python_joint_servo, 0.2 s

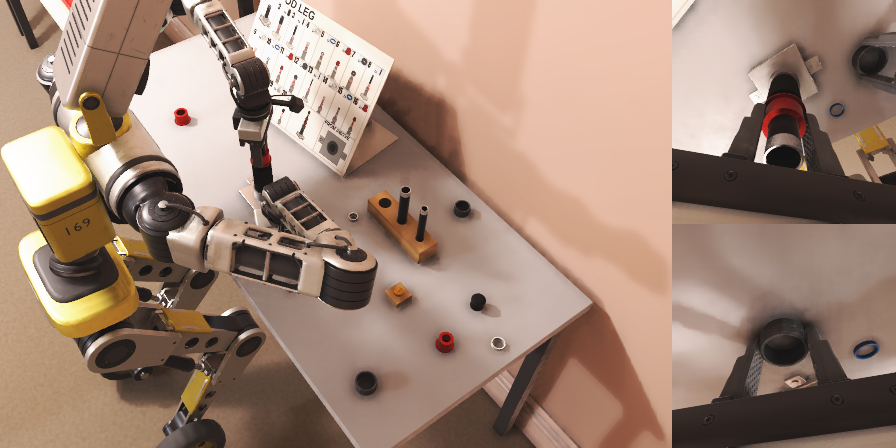R joints 90 56 -117 137 -116 57 -160, 298 -136 17, 11 26 -96, -92 38 0, 44. L joints 103 16 -97 112 -80 82 -129, 333 -1 139, 0 0 -100, -69 -73 0, 38. Torso joints 269. Base. Camera -117 -929 1186, 35 51 -78, 82 -57 0
right.servo_j([1.566, 0.974, -2.039, 2.394, -2.027, 0.991, -2.799])
right.gripper.move(0.044)
left.servo_j([1.791, 0.279, -1.696, 1.952, -1.398, 1.436, -2.251])
left.gripper.move(0.038)
torso.move(0.269)
base.move(0.000, 0.000, 0.000)

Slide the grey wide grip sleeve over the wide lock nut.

left.servo_j([1.793, 0.276, -1.697, 1.951, -1.401, 1.441, -2.266])
left.gripper.move(0.051)
